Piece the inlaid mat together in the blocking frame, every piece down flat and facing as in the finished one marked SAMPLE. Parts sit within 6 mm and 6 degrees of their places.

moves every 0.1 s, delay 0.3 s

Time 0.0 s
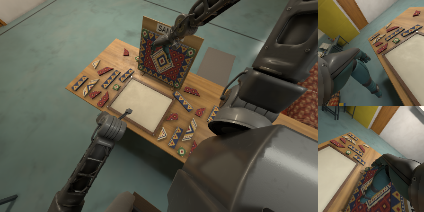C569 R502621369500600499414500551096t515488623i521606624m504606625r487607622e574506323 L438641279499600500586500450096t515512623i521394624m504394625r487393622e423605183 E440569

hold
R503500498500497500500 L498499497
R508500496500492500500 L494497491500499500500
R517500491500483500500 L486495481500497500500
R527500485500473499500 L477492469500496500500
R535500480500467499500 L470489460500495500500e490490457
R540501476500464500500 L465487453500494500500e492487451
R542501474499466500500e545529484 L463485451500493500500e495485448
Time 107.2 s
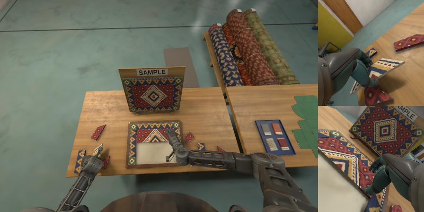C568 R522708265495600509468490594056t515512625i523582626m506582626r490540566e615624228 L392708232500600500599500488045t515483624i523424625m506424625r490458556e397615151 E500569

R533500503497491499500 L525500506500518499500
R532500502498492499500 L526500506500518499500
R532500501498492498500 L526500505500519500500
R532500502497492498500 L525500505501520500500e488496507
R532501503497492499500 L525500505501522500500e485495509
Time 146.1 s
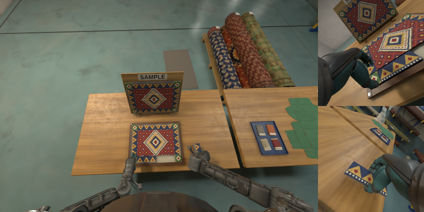C569 R570720235501600500596499528045t515516624i524576625m507576625r490541557e617627196 L451717224498600507502507400056t515489624i524418625m507418626r490460566e380618177 E500569

R443500491501464499500e482515508 L460488498499500500500
R444500491502464499500r499501499e483513511 L460488498498500499500
R444500492502464499500e482513511 L461488499
R444501492502464499500e482512512 L460489498498500500500
R446502492502465500500e483511513 L461489498498499500500
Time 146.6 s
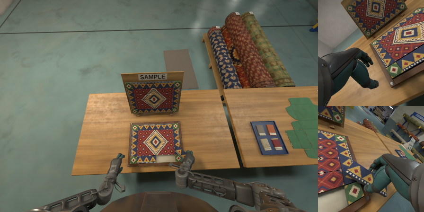C569 R541720231503600504560495580045t515516624i524576625m506576625r490542556e607635200 L430710223499600504502504400056t515489624i524418625m507418626r490460566e365600184 E500569

R454504493501470500500e485508513 L466490499
R463505494501476500500e487507511 L473492499499500500500
R475507496501484501500e490505508 L482495499
R485507498500490501500 L489497500
R494505499
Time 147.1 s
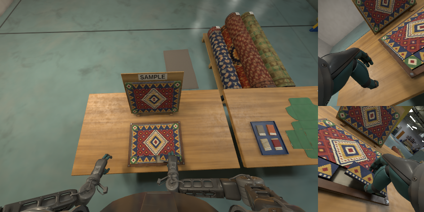C568 R515721227501600509506491599045t515516624i524576625m506576625r489543555e598640206 L411705222499600501503501400056t515489624i524418625m507418626r490460566e358584196 E500569

L499500499
R500500500500500500500
hold
hold
R501502501
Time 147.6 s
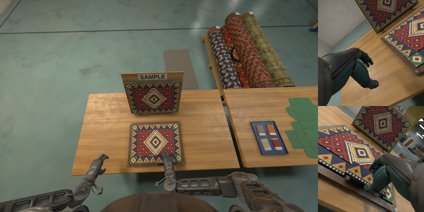C568 R511723227500600509497491600045t515516624i524576625m506576625r489543555e596641207 L408704222499600501503501400056t515489624i524418625m507418626r490460566e357582198 E500569

R502505501499500500500
R502507500
R501507500
R500506500
R500504500
hold
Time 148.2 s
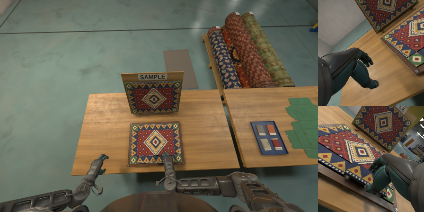C568 R511726227500600509497491600045t515516624i524576625m506576625r489543555e596642207 L408704222499600501503501400056t515489624i524418625m507418626r490460566e357582198 E500569

hold
R500501500
hold
hold
hold
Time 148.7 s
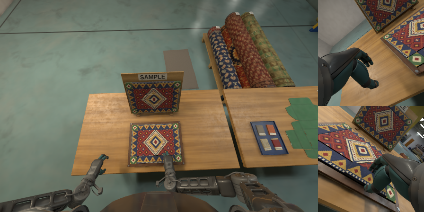C568 R511727227500600509497491600045t515516624i524576625m506576625r489543555e595642207 L408704222499600501503501400056t515489624i524418625m507418626r490460566e357582198 E500569

Rt500508499i499496499m500496499
R500501500t500499500i500499500m500499500
Rt500498500i500502500m500502500
R500500500t500496500i500505500m500505500
R500493500t500496500i500506500m500507500r500499503
R501486501r501498506
R505484503t500499500m500502500r501498508
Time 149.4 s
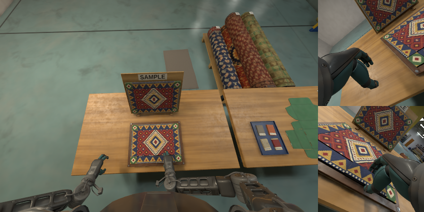C568 R511727227500600509497491600048t515514624i524577625m506577625r489543555e595642207 L408704222499600501503501400056t515489624i524418625m507418626r490460566e357582198 E500569

R511486506
R522489511499500500500r500500504e522487508
R532491515498500500500e529482511
R541488519498500500500r500500502e536475510
R545483521498500500500e539469509
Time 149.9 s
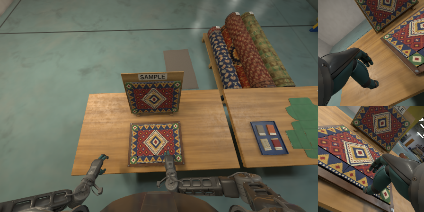C569 R514720228500600508496492600057t515511624i524582625m506583625r490540564e602638208 L408704222499600500503501400056t515489624i524418625m507418626r490460566e357582198 E500569

R546481523498500500500e539465508
R546481523497501500500e537462507
R546480523497501500500
R545481522498500500500
R539484519498500500500
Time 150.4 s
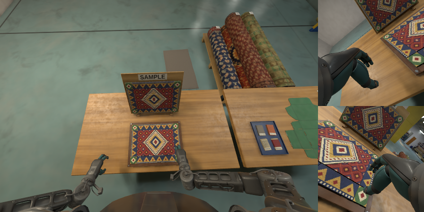C568 R539712240500600503497497600057t515511624i524582625m506583625r490540566e622622213 L408704222499600501503501400056t515489624i524418625m507418626r490460566e357582198 E500569

R531487515498500500500
R520491510 L499500500
R513494506
R506498502
hold
